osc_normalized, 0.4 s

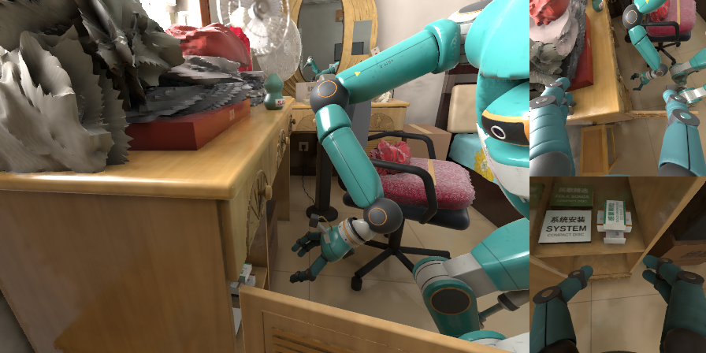R 469 -60 477, 72 -12 -68, -6 -99 11, 71, tips 0 -44 145, 12 43 147, -12 44 147. L 488 196 1006, 8 -76 -65, -94 16 -30, 126, tips 0 75 145, 12 -74 147, -12 -74 147. Camera 449 442 904, 17 -91 -37, -98 -17 -4

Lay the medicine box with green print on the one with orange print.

done
